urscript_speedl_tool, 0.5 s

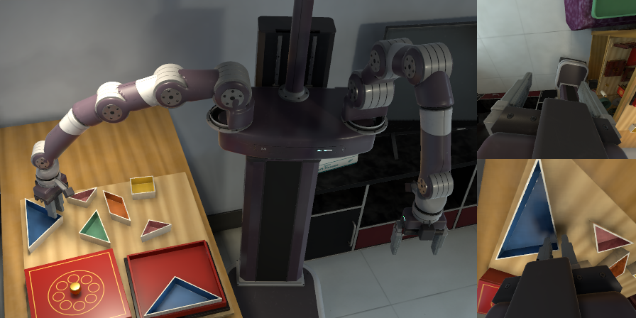R -504 1431 1373, 0 100 0, 47 0 88, 22. L 490 1224 1076, 0 100 0, -100 0 -2, 94. Base. Camera 1485, 2 66 75, 100 -4 0

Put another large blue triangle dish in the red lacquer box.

speedl(in_tool([0.000, 0.000, 0.040, -0.01, -0.01, 0.00]), a=5) # right
rq_move(240) # right
speedl(in_tool([0.000, 0.000, 0.000, 0.00, 0.00, 0.00]), a=5) # left
rq_move(0) # left
set_base([0.000, 0.000, 0.000])
